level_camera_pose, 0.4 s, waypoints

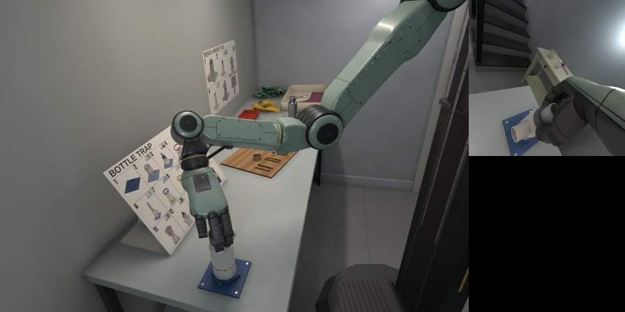R -82 471 505, 0 100 0, 29 0 -96, 43, tips 19 25 148, 31 87 150, 8 87 149, -13 49 77. Base. Camera 617, -5 47 88, 100 10 0
R479618376500600500529500404043t500500500i500500500m500500500r500500500 B500500500

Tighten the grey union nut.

R480618376500600500463500407028t501513498i499492498m500493499r500500496
